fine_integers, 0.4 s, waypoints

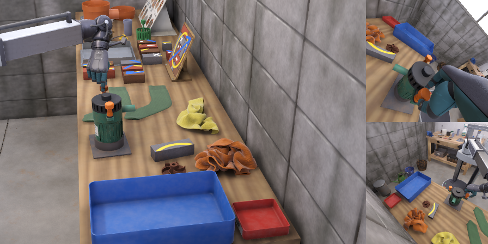R 634 387 211, -1 0 -100, 2 -100 0, 7, tips 17 28 122, 16 67 123, 7 33 70, -8 29 64, -17 31 56. Base. Camera 981 -1387 990, -2 89 -46, 100 3 1
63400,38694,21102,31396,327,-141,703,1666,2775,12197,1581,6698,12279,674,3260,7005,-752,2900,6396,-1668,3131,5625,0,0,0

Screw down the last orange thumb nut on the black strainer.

63409,38712,21168,31388,338,-143,700,1665,2735,12118,1492,6783,12290,667,3215,7069,-787,2845,6328,-1655,3119,5768,1,-4,-1
